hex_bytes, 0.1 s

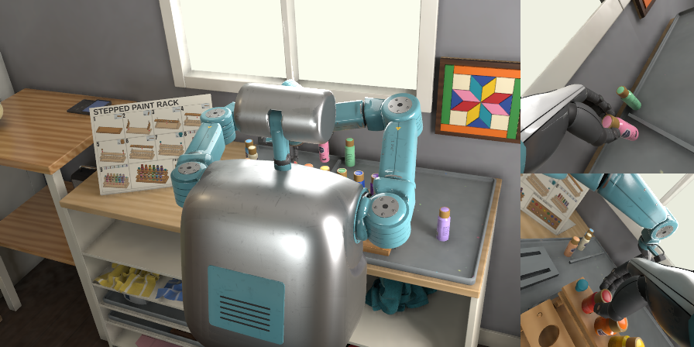R 8 894 1474, -1 100 1, 8 -1 100, 25, tips 15 27 125, 24 66 125, 6 68 125. L 120 950 1729, 1 100 0, -75 1 -66, 22, tips 15 -29 124, 24 -65 125, 7 -66 126. Base. Camera 1082, -5 53 85, 100 10 0

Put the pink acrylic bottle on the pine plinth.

7EE7FB795800800800B2F80080080080080080080080080081F8F27618118028CCEDE800800800800800800800800800800800800
